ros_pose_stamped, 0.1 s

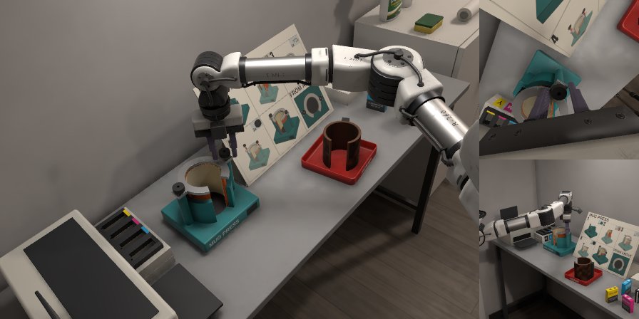R 795 269 163, 0 -1 -100, -31 -95 1, 36. Base. Camera 43 439 816, 72 -20 -66, -36 -93 -12
pose: {position: {x: 0.7952, y: 0.2695, z: 0.1632}, orientation: {x: 0.988, y: -0.156, z: 0.002, w: 0.003}}
gripper: {position: 0.0363}
base: {forward: 0.0000, left: 0.0000, turn_left: 0.000}

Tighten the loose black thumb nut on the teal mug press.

pose: {position: {x: 0.7960, y: 0.2701, z: 0.1632}, orientation: {x: 0.994, y: 0.113, z: -0.001, w: 0.006}}
base: {forward: -0.0001, left: 0.0000, turn_left: 0.000}
